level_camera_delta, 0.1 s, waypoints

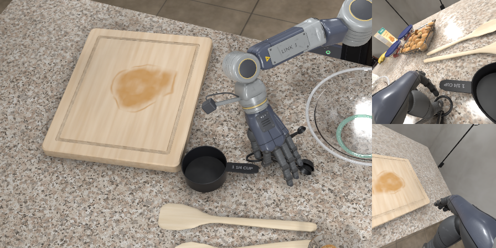R -179 1008 1338, 0 100 0, -93 0 -36, 96, tips 15 -12 123, 21 106 124, 4 106 125, -13 107 122, -28 104 102. L 50 1226 811, -2 100 3, -49 -3 87, 50, tips 21 -34 124, 21 -60 125, 4 -139 114, -16 -134 108, -36 -120 89. Camera 1264, -9 80 60, 99 11 0

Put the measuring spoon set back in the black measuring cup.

R500500500500500500500 L500501500500500500499t500499501i500500500r500500500l500500500
